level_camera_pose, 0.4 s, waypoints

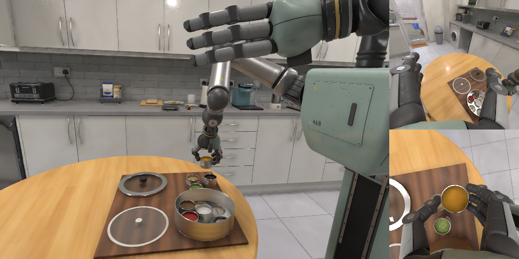R 64 364 885, -3 89 46, 100 0 6, 54, tips 0 -35 145, 23 32 146, 0 36 146, -23 32 146. L 37 -38 377, -87 23 43, 44 0 90, 126, tips 0 76 145, 23 -74 147, 0 -74 147, -23 -74 147. Base. Camera 1249, 1 26 97, 100 -3 0
R516591471497589546600500506054t500500500i500500500m500500500r500500500 L509490344413523543544500590126t500500500i500500500m500500500r500500500 B500500500

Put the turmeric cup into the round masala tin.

R511592431505588547600500490039t500503500i500500499m500495499
